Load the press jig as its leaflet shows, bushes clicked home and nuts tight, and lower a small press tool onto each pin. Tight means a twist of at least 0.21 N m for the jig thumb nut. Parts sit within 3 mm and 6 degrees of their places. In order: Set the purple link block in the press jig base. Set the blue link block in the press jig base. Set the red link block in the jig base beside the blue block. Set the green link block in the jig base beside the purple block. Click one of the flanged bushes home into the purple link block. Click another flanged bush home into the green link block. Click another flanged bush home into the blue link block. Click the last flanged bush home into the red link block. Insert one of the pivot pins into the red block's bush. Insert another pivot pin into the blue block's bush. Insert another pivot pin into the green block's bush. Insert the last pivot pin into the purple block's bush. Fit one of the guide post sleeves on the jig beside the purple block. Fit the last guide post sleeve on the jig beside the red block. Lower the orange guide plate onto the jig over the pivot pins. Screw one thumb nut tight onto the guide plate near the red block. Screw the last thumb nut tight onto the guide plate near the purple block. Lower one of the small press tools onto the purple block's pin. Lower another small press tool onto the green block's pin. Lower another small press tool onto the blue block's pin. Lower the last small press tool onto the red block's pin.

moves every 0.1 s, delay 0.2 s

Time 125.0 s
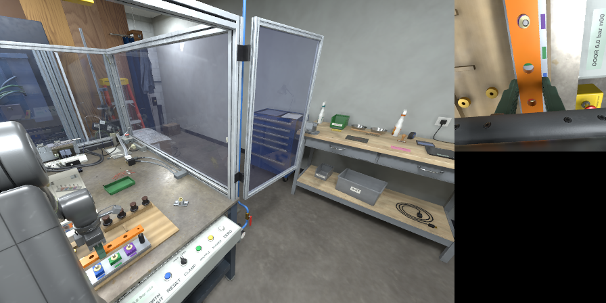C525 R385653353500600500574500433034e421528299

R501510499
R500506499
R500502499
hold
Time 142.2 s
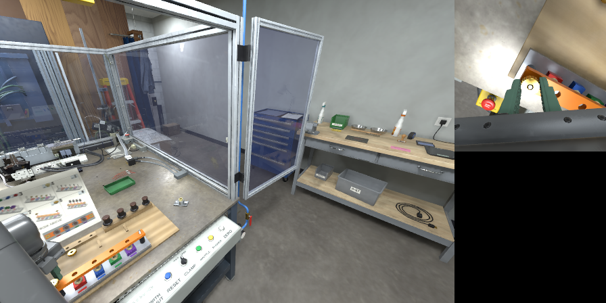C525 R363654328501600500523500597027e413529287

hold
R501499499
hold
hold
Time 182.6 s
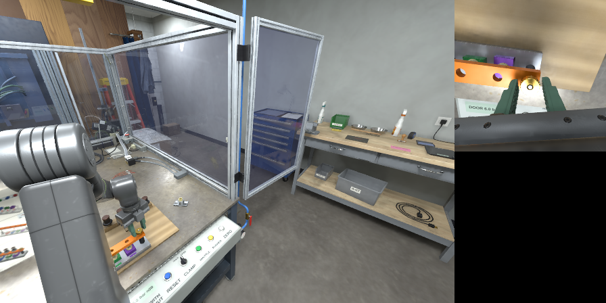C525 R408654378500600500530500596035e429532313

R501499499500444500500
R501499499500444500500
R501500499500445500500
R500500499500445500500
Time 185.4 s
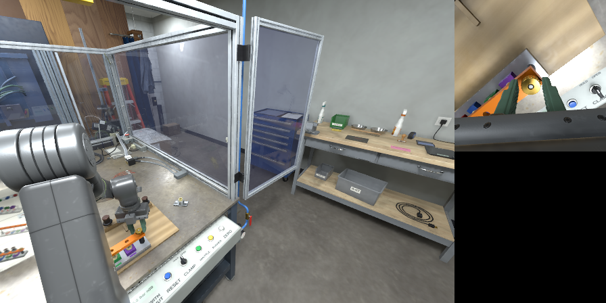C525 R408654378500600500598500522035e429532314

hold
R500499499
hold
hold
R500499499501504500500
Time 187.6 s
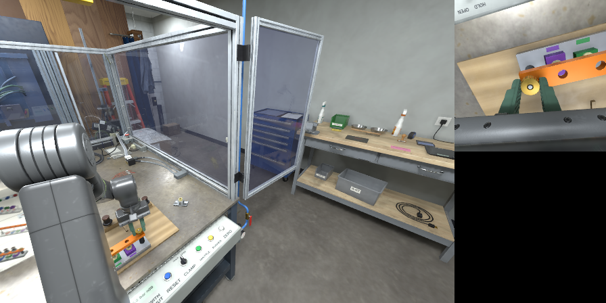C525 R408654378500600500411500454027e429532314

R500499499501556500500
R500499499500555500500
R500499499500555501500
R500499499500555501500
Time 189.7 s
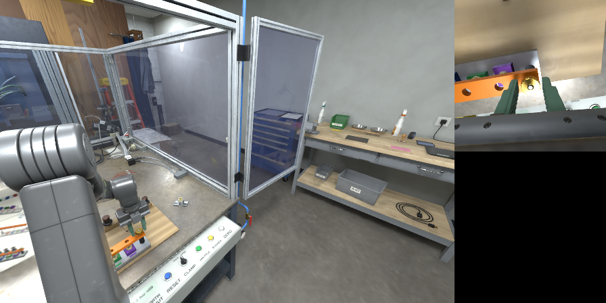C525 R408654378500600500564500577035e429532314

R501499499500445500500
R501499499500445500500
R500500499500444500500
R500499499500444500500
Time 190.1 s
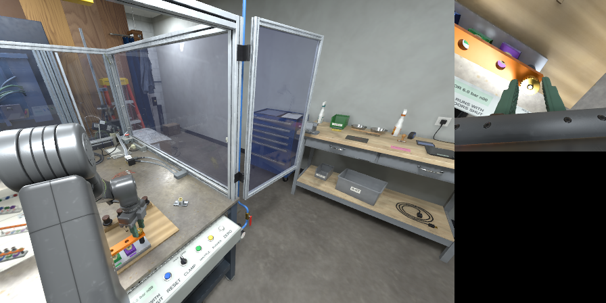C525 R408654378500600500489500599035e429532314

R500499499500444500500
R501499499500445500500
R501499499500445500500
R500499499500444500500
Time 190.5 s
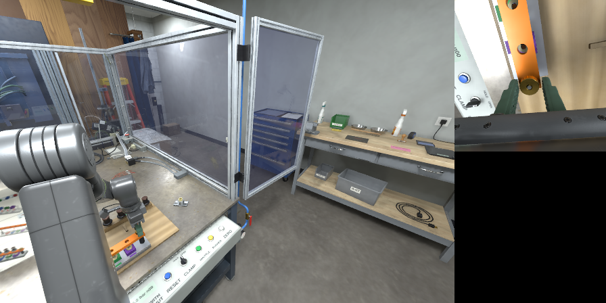C525 R408654378500600500419500559035e429532314

R500499499500444500500
R500499499500445500500
R501499499500445500500
R501500499500444500500
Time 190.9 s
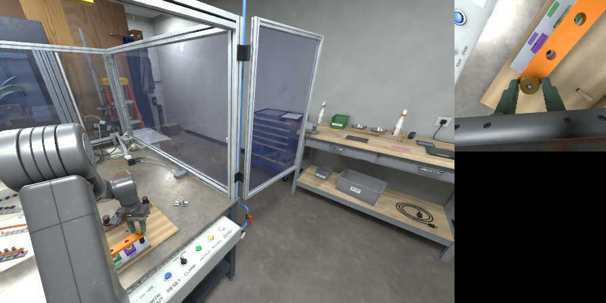C525 R408654378500600500402500481035e429532314

R500500498500444500500
R500499498501444500500
R500499499501445500500
R501499499500445500500
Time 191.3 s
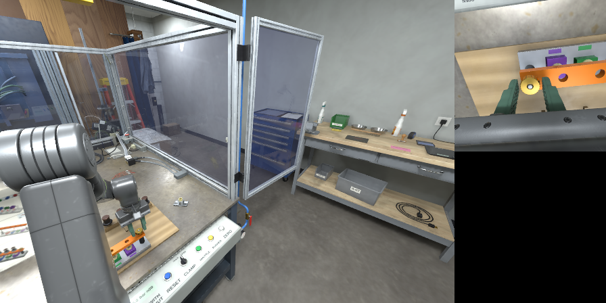C525 R408654378499600500447500415035e429532313

R500499499500444499500
R500499499500444500500
R500499499500445500500
R501499499500445500500
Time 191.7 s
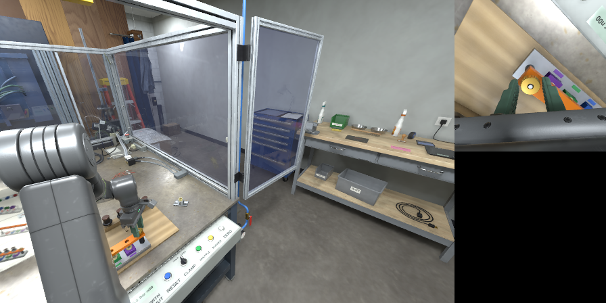C525 R407654378500600500527500404035e429532314

R501499499501444500500
R500500499501444500500
R500499499500444500500
R500499499500445500500
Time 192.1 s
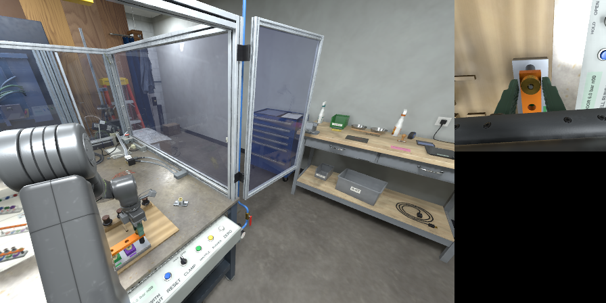C525 R408654378500600500589500454035e429532314

R501499499500449500500
R501499498500467500500
hold
R500499499500498500500
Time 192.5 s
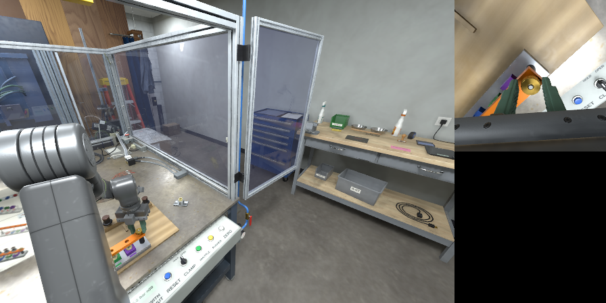C525 R408654378500600500598500520035e429532314

R500500499500500500482
hold
R501499499
hold
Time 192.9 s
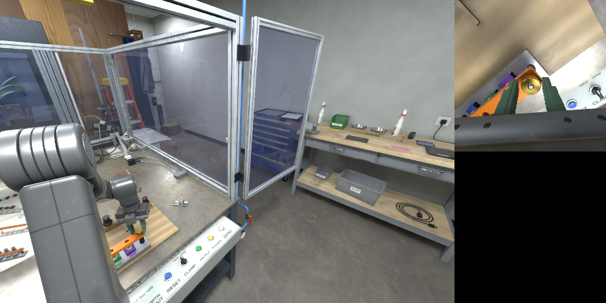C525 R408654378500600500597500522035e429532314

hold
hold
R500499499500504500500
R500499499500523500500
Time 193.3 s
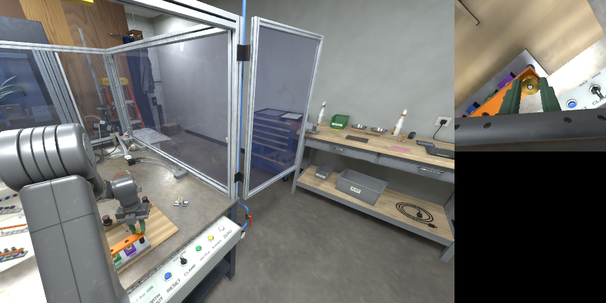C525 R408654378500600500598500522027e429532314

R500499499501543500500
R500499499501553500500
R500499499500555500500
R500499499500556501500
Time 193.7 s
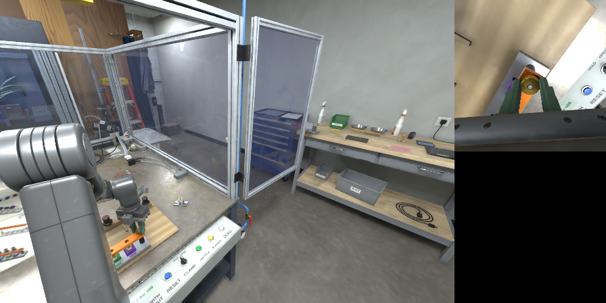C525 R408654378500600500595500470027e429532314

R500499499500556500500
R500499499500555500500
R500499499500555500500
R500499499500556500500
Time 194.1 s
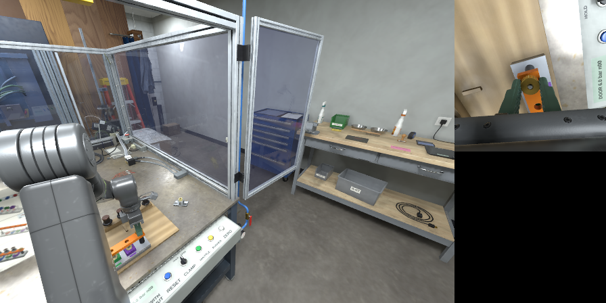C525 R408654378500600500543500410027e429532314

R500499499500556500500
R500499499500556500500
R500499499501556500500
R500499499501555500500
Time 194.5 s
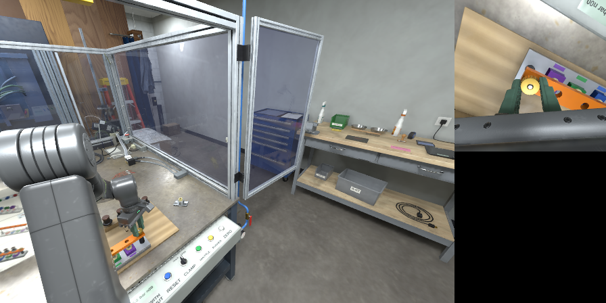C525 R408654378500600500463500407027e429532314

R500499499500555500500
R500499499500555500500
R500499499500556500500
R500499499500556500500
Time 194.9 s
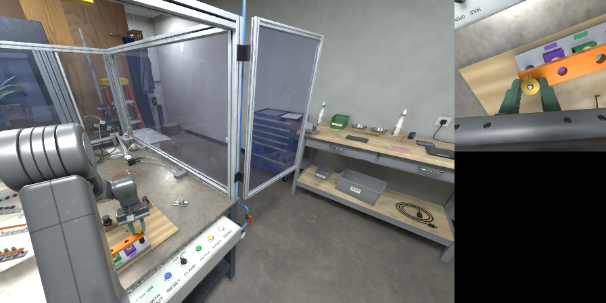C525 R408654378500600500407500463027e429532314

R500499499500556500500
R500499499500555500500
R500499499500555500500
R500499499501556500500
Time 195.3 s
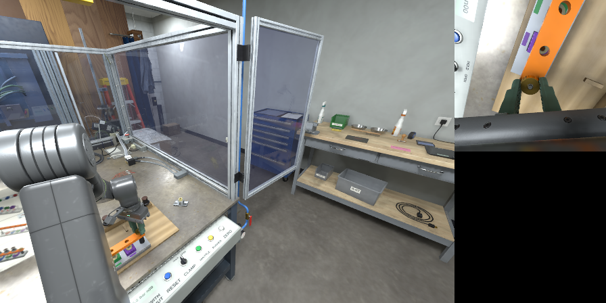C525 R408654378500600500410500543027e429532314

R500499499501556500500
R500499499500555500500
R500499499500555501500
R500499499500556501500
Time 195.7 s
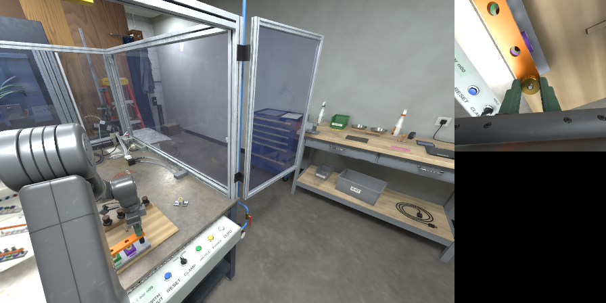C525 R408654378501600500470500595027e428532314

R500499499500556500500
R500499499500556500500
R500499499500552500514
R500499499501533500508
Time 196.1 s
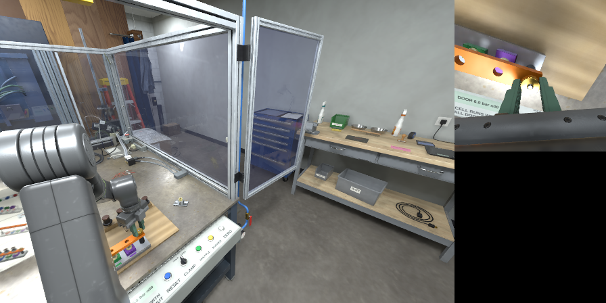C525 R408654378500600500550500587027e429532314

R500499499501513500500
R500499499500503500500
hold
hold
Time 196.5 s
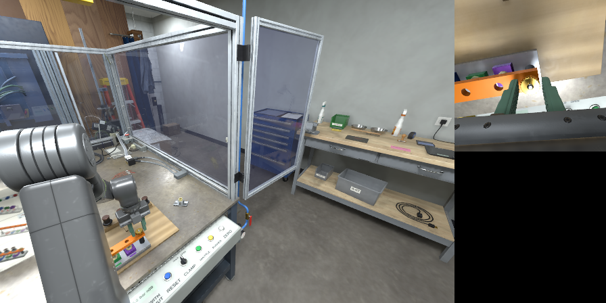C525 R408654378500600500574500568035e429532314

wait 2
R500500499500477500500
R500499499500455500500
R500499499500445500500
R501499499500444500500
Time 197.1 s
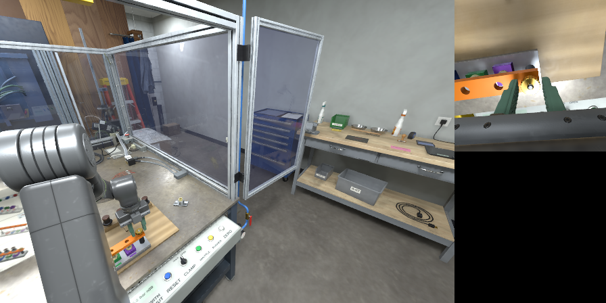C525 R408654378500600500557500582035e428532314

R501499499500444500500
R501499499500445500500
R500499499500445500500
R500499499500444500500
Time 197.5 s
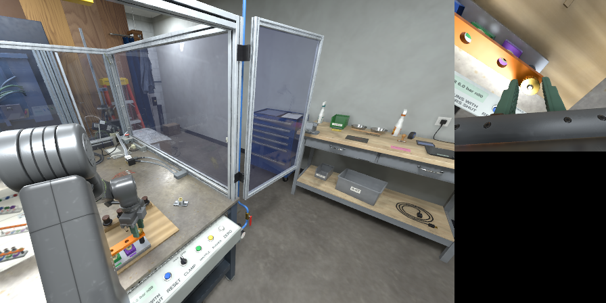C525 R408654378501600500479500598035e429532314

R500499499500444500500
R501500499500445500500
R501500499500445500500
R501499499500444500500
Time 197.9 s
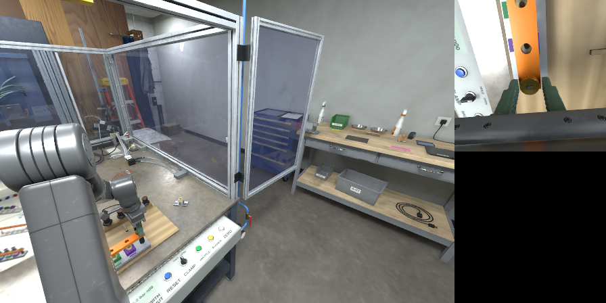C525 R408654378500600501414500551035e429532314

R500499499500444500500
R500499499500445500500
R500499499500445500500
R500499499500444500500
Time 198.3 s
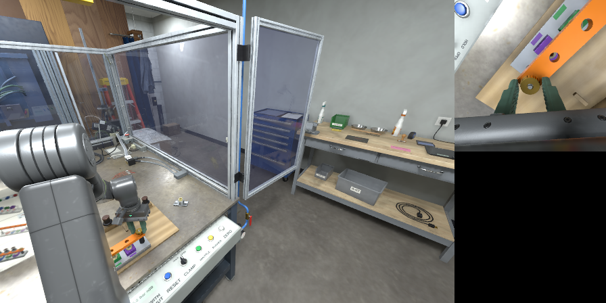C525 R408654378500600501404500471035e429532314

R500499499500444500500
R501499498500444500500
R501499498500444500500
R501499499500445500500
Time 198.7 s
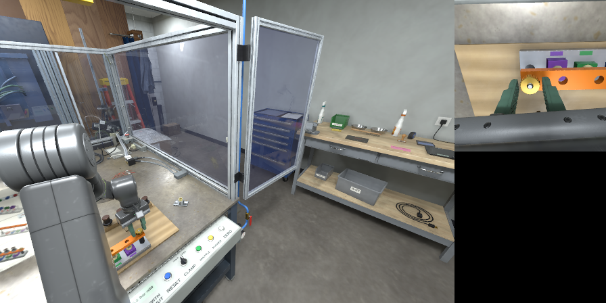C525 R408654378499600500456500410035e429532314

R500500499501445500500
R500500499501444500500
R500499499500444500500
R500499499500445500500
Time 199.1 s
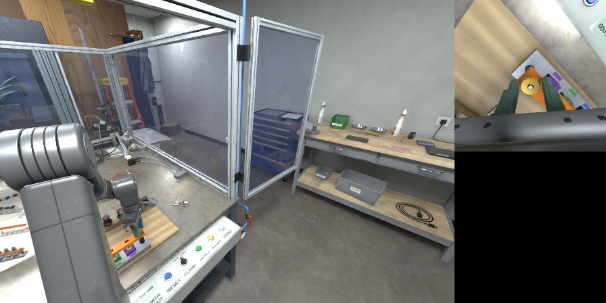C525 R408654378499600500536500407035e429532314

R501499499500445500500
R501499499501444500500
R500499499501444500500
R500499499500448500500
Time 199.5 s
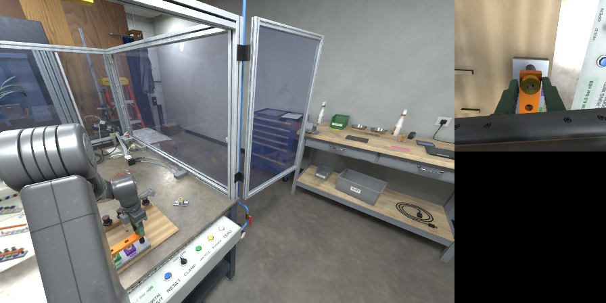C525 R408654378500600500593500462035e429532314

R500499499500467500500
hold
hold
R501499499500500500482
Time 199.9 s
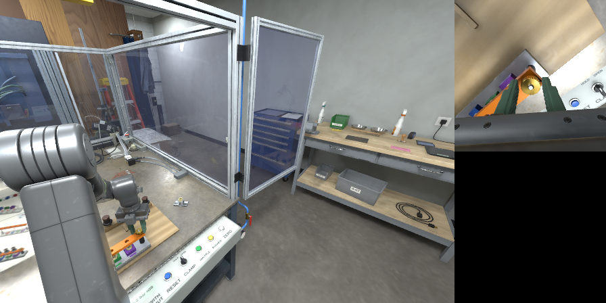C525 R408654378500600500598500522035e429532314

hold
hold
hold
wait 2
R500499499500504500500
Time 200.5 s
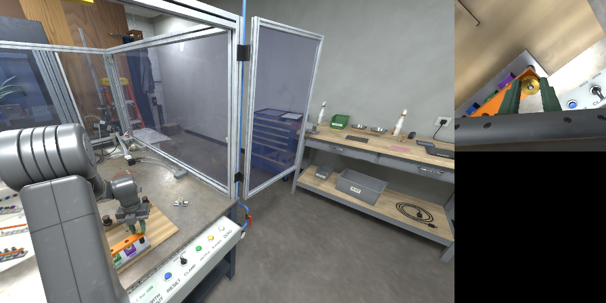C525 R408654378500600500598500522027e429532314

R500499499500523500500
R500500499500543500500
R500499499500553500500
R500499499500555500500
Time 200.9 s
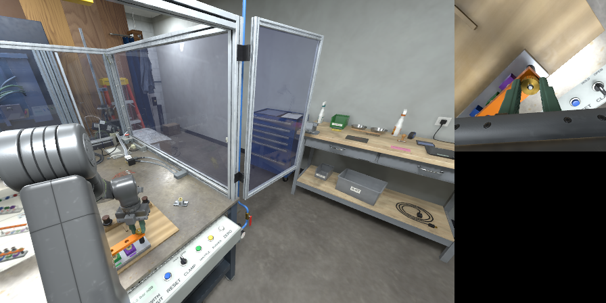C525 R408654378500600500600500499027e429532314

R500499499500555500500
R500499499500555500500
R500499499500555500500
R500499499500555500500
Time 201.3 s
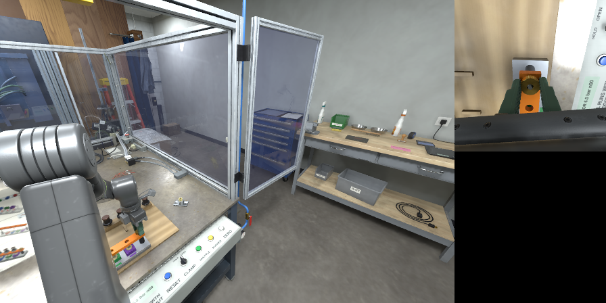C525 R408654378500600500569500427027e429532314

R499499499500555500500
R499499499500555500500
R499499499500555500500
R500499499500555500500
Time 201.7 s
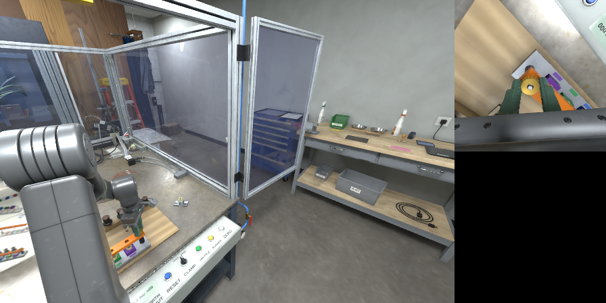C525 R408654378500600500494500400027e429532314

R500499499501555500500
R500499499501555500500
R500499499500555500500
R500499499500555500500
